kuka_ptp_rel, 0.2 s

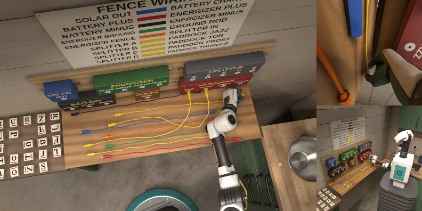R joints 18 27 68 -27 -43 -5, 526 -591 15, 1 -83 -56, 100 1 1, 0, tips 10 35 124, 17 58 126, 7 44 64, -10 41 57, -22 41 52. Torso joints 428. Base. Camera 288 -89 1293, 25 -10 -96, -37 -93 0

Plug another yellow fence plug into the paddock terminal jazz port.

PTP_REL {A1 0.02, A2 0.02, A3 0.07, A4 0.06, A5 -0.07, A6 -0.08}
GRIP(0.0)
SET_thumb({thumb_x -1.4, thumb_y -8.5, thumb_z 3.4})
SET_index({index_x -1.4, index_y 9.1, index_z 3.5})
SET_middle({middle_x 0.0, middle_y 1.0, middle_z -1.0})
SET_ring({ring_x -0.9, ring_y 1.2, ring_z -0.9})
